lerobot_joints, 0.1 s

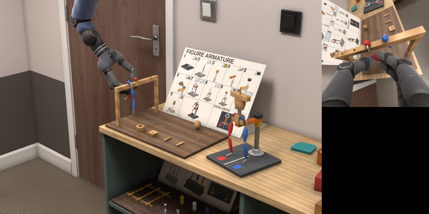R joints 92 10 -144 93 -78 -13 22, 731 -314 149, 12 -68 -73, -87 27 -40, 8, tips 0 -15 177, 15 11 179, -15 21 178. Torso joints 921. Base. Camera -821 -1634 825, 75 56 -35, 60 -80 -1
{"j1.pos": 92.1, "j2.pos": 10.5, "j3.pos": -143.9, "j4.pos": 92.6, "j5.pos": -78.5, "j6.pos": -13.2, "j7.pos": 21.8, "grip.pos": 6, "thumb_x.pos": 0.0, "thumb_y.pos": -14.6, "thumb_z.pos": 176.8, "index_x.pos": 15.2, "index_y.pos": 11.4, "index_z.pos": 178.8, "middle_x.pos": -15.2, "middle_y.pos": 21.4, "middle_z.pos": 178.4, "t1.pos": 920.7, "forward.pos": 0.0, "left.pos": 0.0, "turn_left.pos": 0.0}

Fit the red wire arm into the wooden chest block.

{"j1.pos": 92.9, "j2.pos": 10.3, "j3.pos": -143.5, "j4.pos": 93.2, "j5.pos": -79.3, "j6.pos": -12.7, "j7.pos": 21.9, "grip.pos": 0, "thumb_x.pos": 0.0, "thumb_y.pos": -11.4, "thumb_z.pos": 175.7, "index_x.pos": 15.2, "index_y.pos": 4.8, "index_z.pos": 175.6, "middle_x.pos": -15.2, "middle_y.pos": 24.0, "middle_z.pos": 180.0, "t1.pos": 920.9, "forward.pos": 0.0, "left.pos": 0.0, "turn_left.pos": 0.0}
